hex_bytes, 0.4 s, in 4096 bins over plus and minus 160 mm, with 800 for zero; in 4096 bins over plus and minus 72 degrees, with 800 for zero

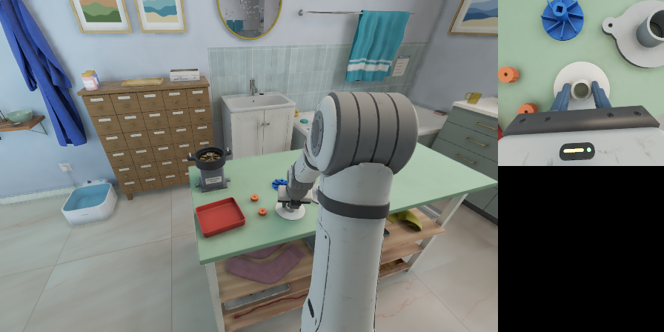R 159 574 597, 4 90 43, 100 0 -8, 40. Camera 1419, 0 55 83, 100 0 0

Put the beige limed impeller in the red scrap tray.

8008008008008008006C8
